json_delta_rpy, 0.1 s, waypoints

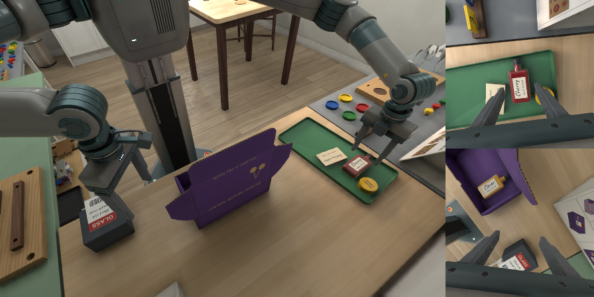R 523 -246 207, 0 1 -100, 74 -67 -1, 95. L 713 456 79, 0 0 -100, 100 5 0, 72. Base. Camera 877 -192 674, -58 32 -75, 53 85 -5

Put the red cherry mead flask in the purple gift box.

{"right": {"position": {"x": -0.5, "y": -0.2, "z": 0.2}, "rotation": {"roll": -0.4, "pitch": -0.4, "yaw": 0.1}}, "left": {"position": {"x": 0.6, "y": -2.4, "z": -47.8}, "rotation": {"roll": 0.0, "pitch": -0.3, "yaw": 0.0}}, "base": {"forward": -0.1, "left": 0.1, "turn_left": 0.0}}
